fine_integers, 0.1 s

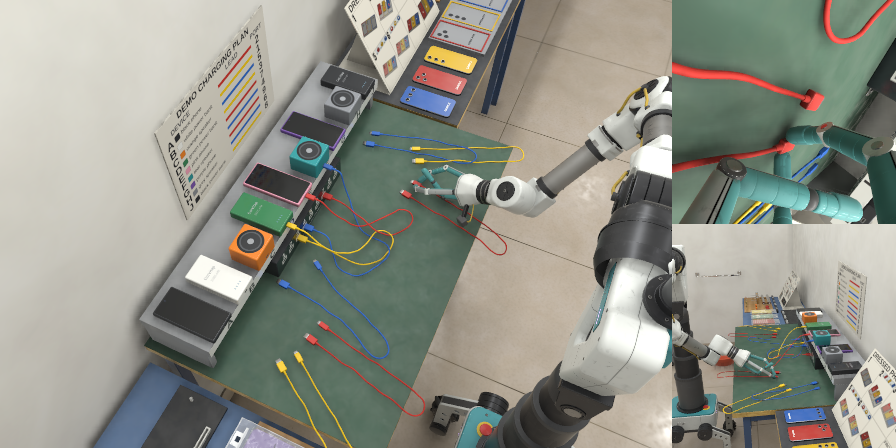R 488 -450 10, 82 -17 -54, 53 -12 84, 38, tips 0 53 154, 11 3 200, -11 5 200. Base. Camera 223 572 1385, 25 -49 -83, -90 -44 -1
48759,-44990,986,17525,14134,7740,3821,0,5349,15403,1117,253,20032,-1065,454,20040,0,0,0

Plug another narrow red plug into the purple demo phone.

49234,-42995,2042,17386,14266,7887,2321,0,5348,15397,570,275,19936,-603,394,19919,16,-11,1
